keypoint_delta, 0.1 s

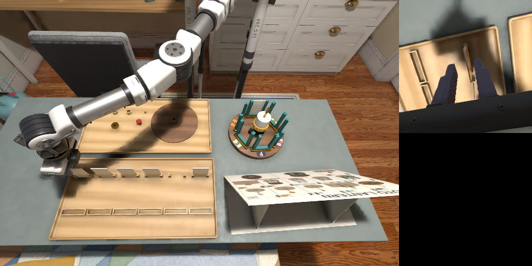R -393 601 225, -24 97 0, -2 0 100, 26. Base. Camera 1509, 2 86 51, 100 -2 0

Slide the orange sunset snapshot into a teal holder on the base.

R501521502 B500500500
